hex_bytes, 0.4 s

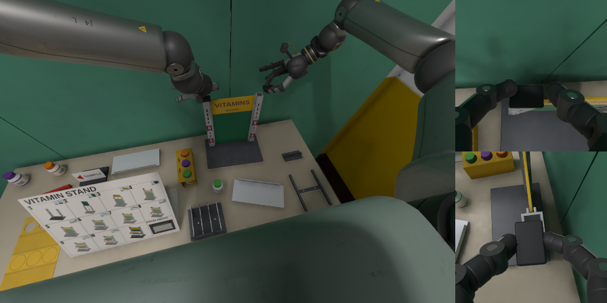R 163 428 573, -69 72 -6, -10 -1 100, 18, tips 0 -20 143, 23 89 140, 0 16 146, -23 81 144. L -89 414 533, 3 70 71, 99 -12 7, 25, tips 0 23 145, 23 -102 129, 0 -20 147, -23 -101 131. Base. Camera 785, 0 84 54, 100 0 0

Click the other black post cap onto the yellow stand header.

82580484280C8037F7F8F800800800800800800800800800800800800800800800800800800CCF800800800800800800800800800800800800800800800
